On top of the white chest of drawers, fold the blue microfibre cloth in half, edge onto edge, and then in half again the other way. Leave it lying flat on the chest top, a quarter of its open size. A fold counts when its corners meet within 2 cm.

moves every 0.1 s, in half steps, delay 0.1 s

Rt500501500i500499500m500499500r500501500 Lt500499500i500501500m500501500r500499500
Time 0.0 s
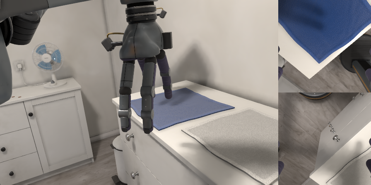C518 R499546363500600500532500595151t522413676i522587676m478587676r478413676e440492273 L500533472500600500468500405151t522588676i522412676m478412676r478588676e402459512

R500504508500490500500t500509500i500491500m500491500r500509500 L496506501500490500500t500491500i500509500m500509500r500491500
R502510523500474500500t500512500i500488500m500488500r500512500 L491514504500474500500t500488500i500512500m500512500r500488500
R504514534500464500500t500511500i500489500m500489500r500511500 L490520506500464500500t500489500i500511500m500511500r500489500
R503516538498462500500t500508499i500490499m500490499r500510499 L490522508500462500500t500492500i500511500m500511500r500489500
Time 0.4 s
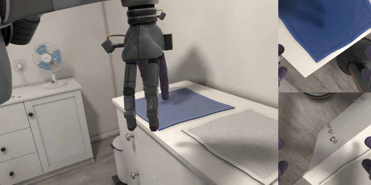C518 R500547367500600500516500599133t522424676i522576676m478576676r478424676e442493276 L498535473500600500485500401133t522576676i522424676m478424676r478576676e400457511

R503516536499464498500t500505500i500489500m500489500r500511500 L488524507499464498500t500495500i500511500m500511500r500489500
R504514534500464498500t500505500i500489500m500489500r500511500 L488522505499464498500t500495500i500511500m500511500r500489500
R501514535500462498500t500506500i500488500m500488500r500512500 L487520503500462500500t500494500i500511500m500511500r500489500
R502516533500462500500t500508500i500489500m500489500r500511500 L488522505500462500500t500493500i500511500m500511500r500489500
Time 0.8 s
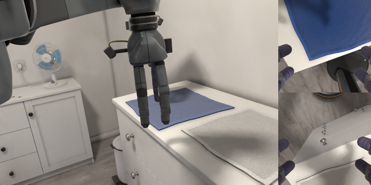C518 R501551375501600499487501599113t522431676i522563676m478563676r478437676e445495283 L496541474501600499514499401114t522569676i522436676m478436676r478564676e398454510

R503516536500464500500t500508500i500489500m500489500r500511500 L488522505500464500500t500492500i500511500m500511500r500489500
R505514536500464498500t500508500i500488500m500488500r500512500e512500528 L488522505500464500500t500492500i500512500m500512500r500488500
R503514536500462498500t500509500i500488500m500488500r500512500e510496525 L488522505499462498500t500491500i500512500m500512500r500488500e489490493
R502514533500462498500t500509500i500488500m500488500r500512500 L488522505499462498500t500491500i500512500m500512500r500488500
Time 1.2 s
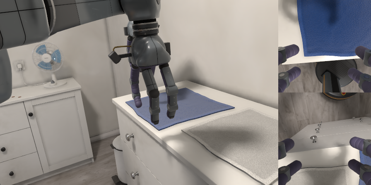C518 R501554383501600499459501591089t522441676i522549676m478549676r478451676e447495289 L494546476501600499541499409090t522559676i522450676m478450676r478550676e396451509

R502514533500464498500t500509500i500488500m500488500r500512500 L486520505500464500500t500491500i500512500m500512500r500488500
R504514534500464500500t500509500i500488500m500488500r500512500 L488520505500464500500t500491500i500512500m500512500r500488500
R504516534498462500500t500511500i500489500m500489500r500511500 L488524505500462500500t500489500i500512500m500512500r500488500
R503514536500462498500t500512500i500495500m500495500r500505500 L490522506500462500500t500488500i500505500m500505500r500495500
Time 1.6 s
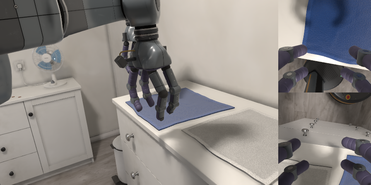C518 R502558391501600499434502576063t522453676i522536676m478536676r478464676e450496296 L491551477502600500566499425064t522547676i522464676m478464676r478536676e395449507

R503514536500464498500t500512500i500496500m500496500r500504500 L488520505500464500500t500488500i500505500m500505500r500495500
R502516533500464498500i500499500m500499500r500501500 L486522505499464498500t500488500i500502500m500502500r500498500
R502516533500462498500t500506498i500488497m500488497r500512497 L488522505499464498500t500494498i500512497m500512497r500488497
R503514536500462500500t500504500i500499500m500499500r500501500 L488520505500464500500t500496500i500501500m500501500r500499500
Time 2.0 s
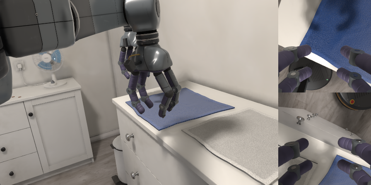C518 R503561399502600500416502554047t522465676i522531676m478531676r478469676e451498302 L489556478503600499584498446045t522533676i522470676m478470676r478530676e394447505

R504514534500464500500t500506499i500492498m500492498r500508498 L488522505500462500500
R504516534500464498500t500512498i500487496m500487496r500513496e505496528 L490522506500462500500
R503516536500462498500t500500501i500504501m500504501r500496501 L488522505500464500500t500499500
R503512536500462498500t500497501 L486522505500464498500
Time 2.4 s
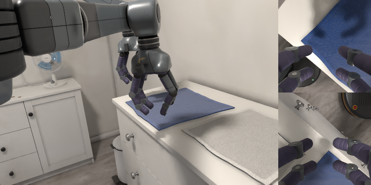C518 R504565407502600500404502527027t522474674i522520673m478520673r478480673e452498310 L486561479502600500596498473044t522532676i522469676m478469676r478531676e394445504

R502514533500464498500 L486520505500462498500
R502514533500464498500 L488520505500462500500
R504514534500462498500 L488522505498464500500
R503516536498462500500 L488524505498464500500
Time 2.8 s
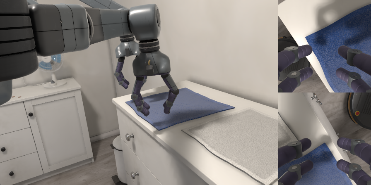C518 R504568415503600501400503498044t522468676i522531676m478531676r478469676e453499317 L484566481503600501600497501043t522532676i522469676m478469676r478531676e395442502

R503516536498464500500 L488522505500462500500
R503514536500464498500 L488522505500462498500
R504514534500462498500 L488522505500464498500
R502514532500462498500 L488520505500464500500
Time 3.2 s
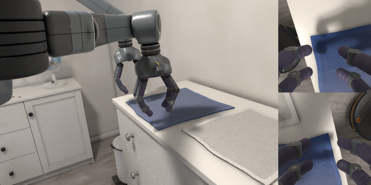C518 R505571423503600501405503470044t522468676i522531676m478531676r478469676e453501326 L481571482503600501595496530044t522532676i522469676m478469676r478531676e397440500

R502510525500474498500e498496524 L493514504500472500500
R501504513500490500500
R500500500500498500500 L498500500
R499500498
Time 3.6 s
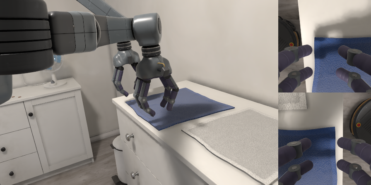C518 R506573426503600501409503458044t522468676i522531676m478531676r478469676e452500330 L480573483503600502591497542044t522532676i522469676m478469676r478531676e399438500

hold
hold
R497526495 L499526498
R496552493 L495552495
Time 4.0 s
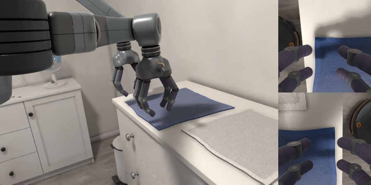C518 R505575425503600501409503458044t522468676i522531676m478531676r478468676e452501329 L480575482503600502591496541044t522532676i522469676m478469676r478531676e401439500

R497554495 L498552493
R499538496 L499538496
R499526498 L499526498
R498514500 L496516499
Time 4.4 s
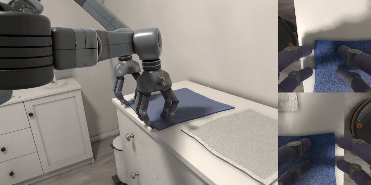C518 R505584425503600501409503459044t522468676i522531676m478531676r478468676e452506329 L480584482503600502591497541044t522532676i522469676m478469676r478531676e407442503

R498506500 L498508500e500508506
hold
Lm500499500
Li500499500
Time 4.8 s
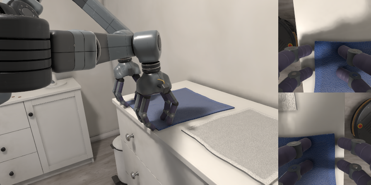C518 R505585425503600501409504459044t522468676i522531676m478532676r478468676e452506329 L479585482503600502591496541044t522532676i522469676m478469676r478531676e407443503

Rt500504500i500495500m500495500r500505500 Lt500496500i500504500m500504500r500496500
R500502500t500505500 Lt500495500i500505500m500505500r500495500
Ri500495500m500495500r500505500 Lt500495500r500495500
Rt500505500i500495500m500495500r500505500 Lt500495500i500505500m500505500r500495500
Rt500505500i500495500m500495500r500505500 L498502500t500495500i500505500m500505500r500495500
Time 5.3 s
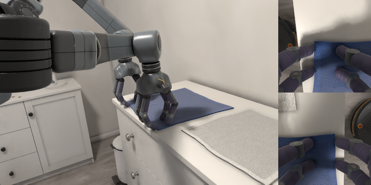C518 R505585425503600501409504459035t522473676i522527676m478527676r478472676e452506329 L480585482503600502591496541035t522527676i522473676m478473676r478527676e407443503

Ri500495500m500495500r500505500 Lt500495500i500505500r500495500
Rt500505500i500495500m500495500r500505500 Lt500495500i500505500m500505500r500495500
Rt500505500i500495500m500495500r500505500 Lt500495500i500505500m500505500r500495500
Ri500495500m500495500r500505500 Lt500495500i500505500m500505500r500496500
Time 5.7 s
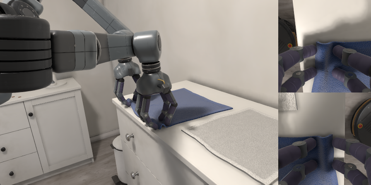C518 R505585425503600501409504459024t522478676i522521676m478521676r478478676e452506329 L480585482504600502591496541024t522521676i522478676m478478676r478522676e407443503

Rt500505500i500494500m500494500r500505500 Lt500495500i500505500m500505500r500496500
Rt500505500i500494500m500494500r500505500 Lt500495500i500505500m500505500r500496500
Rt500505500i500494500m500494500r500505500 Lt500495500i500505500m500505500r500496500
Rt500505500i500494500m500494500r500505500 Lt500495500i500505500m500505500r500496500
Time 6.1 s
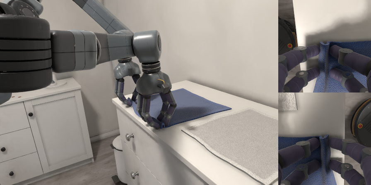C518 R505585425503600501409504459011t522484676i522515676m478515676r478483676e452506329 L480585482504600502591496541012t522515676i522484676m478484676r478517675e407443503

Rt500505500i500494500m500494500r500505500 Lt500495500i500505500m500505500r500496501
Rt500505500i500494500m500494500r500505500 Lt500495500i500505500m500505500r500496501
Rt500505500i500493499m500494499r500505500 Lt500495500i500506500m500505500r500496501
Rt500501499i500492499m500493499r500506500 Lt500494500i500507500m500506500r500495500
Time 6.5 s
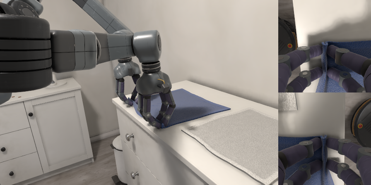C518 R505585425503600501409504459005t522487677i522511677m478510677r478486677e452506329 L480585482504600502591496541005t522511677i522488677m478489676r478514676e407443503

Ri500497499m500492499r500502499 Lt500499499i500508499m500506499r500494499
Rt500504498i500495498m500496498r500504498 Li500503498m500508499r500493499
Rt500514495i500483492m500483492r500517493 Lm500505499r500498499
Rt500523490i500471484m500471483r500530485 Lt500486494i500517492m500516492r500485493
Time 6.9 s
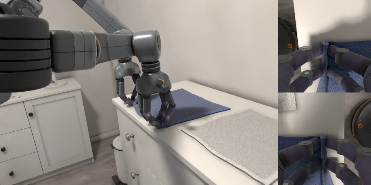C518 R505585425503600501409504459004t522487677i522509677m478509677r478486677e452506329 L479584481504600502591496541004t522512677i522489677m478490678r478513677e407443503

Rt500529485i500462476m500463476r500539478 Lt500477490i500530485m500529484r500472485
R498500500r500538478 L498502500t500471485i500540477m500538476r500462478
R493484496 L491486496m500537477
R485464492 L484466492
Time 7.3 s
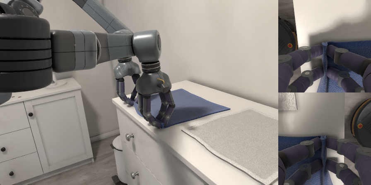C518 R504584425503600501409503458002t522488676i522509677m478508677r478488676e452506328 L479584481503600502591496541001t522510676i522490677m478491677r478512676e405442502

R478446488e504472474 L478446490
R470436486500500502500e504468474 L472434487500500502500
R465430483499502504500e503472472 L465430483499500504500
R463426484499500504500e503472472 L463428482497500503500e418488475
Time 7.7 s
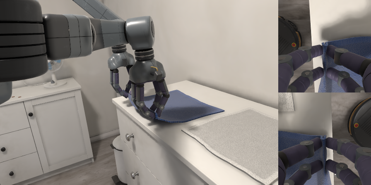C518 R498570422503600501409503459002t522488676i522509677m478508677r478488676e453500322 L473570478502600502591497541001t522510676i522490677m478491677r478512676e393435497

R467436485499500504500e502472476 L467436485497500503500e413514493
R472446487 L472448489e419540510
R475450492499500504500 L476452490499500504500e424562524
R483466494 L481464493e443560523
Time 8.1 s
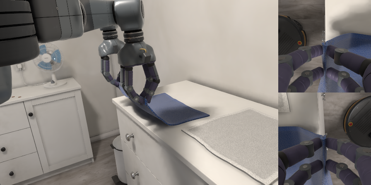C518 R492557419501600501409501459002t522488676i522509677m478508677r478488676e453494316 L466557475501600500591499541001t522510676i522489677m478491677r478512676e374442497

R491486496 Le476530513
hold
R502500499
Rm500463477
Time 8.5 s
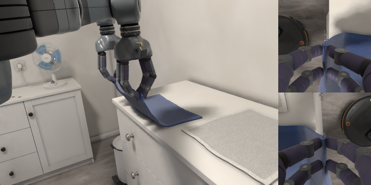C518 R491555418500600501409500459002t522488676i522509677m478508677r478488676e453494316 L465556475500600500591500541001t522510676i522489677m478491677r478512676e371446499

hold
hold
L498498500
R500500500
